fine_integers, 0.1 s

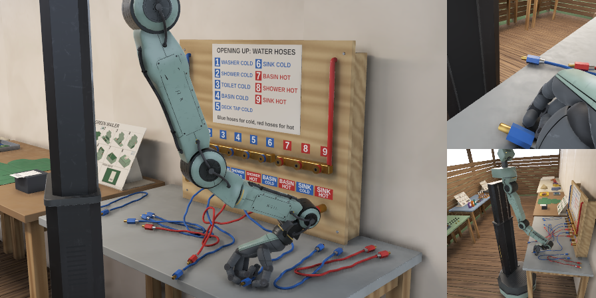R 324 30 -1, -33 -38 -87, -75 66 0, 19, tips 22 29 129, 23 83 130, 8 52 89, -14 49 79. Base. Camera -115 -1353 683, 26 95 -20, 96 -26 -1
32368,3042,-134,10909,-24153,2940,1899,2224,2942,12860,2269,8273,13027,791,5229,8856,-1357,4864,7937,0,0,0

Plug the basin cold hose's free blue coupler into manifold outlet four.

32286,2993,-233,10902,-24169,2915,1880,2219,2937,12862,2255,8275,13034,784,5241,8977,-1355,4864,7947,-1,0,4
